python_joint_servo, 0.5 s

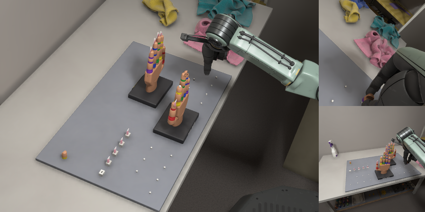R joints 11 -1 110 -38 -102 73, 450 -193 113, -1 0 -100, -8 -100 0, 1, tips 20 41 148, 21 69 150, 8 54 76, -13 52 67. Torso joints 660. Base. Camera 523 1120 1154, 3 -73 -69, -98 -14 10
arm.servo_j([0.189, -0.010, 1.913, -0.658, -1.776, 1.280])
arm.gripper.move(0.001)
arm.move_thumb(0.020, 0.041, 0.148)
arm.move_index(0.021, 0.069, 0.150)
arm.move_middle(0.008, 0.054, 0.076)
arm.move_ring(-0.013, 0.052, 0.067)
torso.move(0.660)
base.move(0.000, 0.000, 0.000)

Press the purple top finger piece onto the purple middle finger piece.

arm.servo_j([0.054, -0.009, 2.132, -0.623, -1.829, 0.984])
arm.gripper.move(0.000)
arm.move_thumb(0.022, 0.056, 0.144)
arm.move_index(0.024, 0.055, 0.145)
arm.move_middle(0.008, 0.053, 0.077)
